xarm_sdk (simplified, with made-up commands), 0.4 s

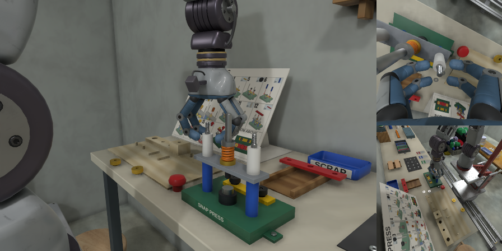R 682 93 948, 0 0 -100, -42 91 0, 33, tips 18 -23 130, 18 26 131, -18 22 130, -18 -22 131. Camera 325 -316 1104, 57 79 -22, 81 -59 -2
arm.set_servo_cartesian([682.5, 92.8, 948.0, 179.8, -0.1, -155.1])
arm.set_gripper_position(223)
arm.move_thumb(18.0, -23.3, 130.4)
arm.move_index(18.4, 25.8, 130.8)
arm.move_middle(-18.4, 21.7, 130.3)
arm.move_ring(-18.4, -21.7, 130.7)

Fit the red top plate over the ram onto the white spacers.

arm.set_servo_cartesian([687.4, 91.1, 985.7, 179.8, -0.1, -156.8])
arm.set_gripper_position(272)
arm.move_thumb(18.0, -27.6, 130.4)
arm.move_index(18.4, 28.1, 130.8)
arm.move_middle(-18.4, 27.8, 130.3)
arm.move_ring(-18.4, -27.9, 130.7)
